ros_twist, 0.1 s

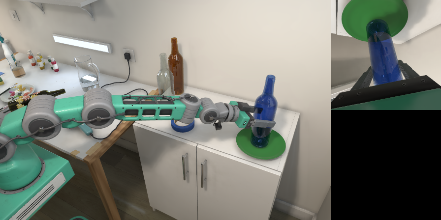R 700 -649 155, 65 -66 -37, 71 70 0, 78. Camera -148 -768 826, 66 45 -61, 51 -86 -9

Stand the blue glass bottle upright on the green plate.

twist: {linear: {x: 0.001, y: -0.004, z: -0.019}, angular: {x: 0.00, y: 0.00, z: 0.00}}
gripper: {position: 0.069}
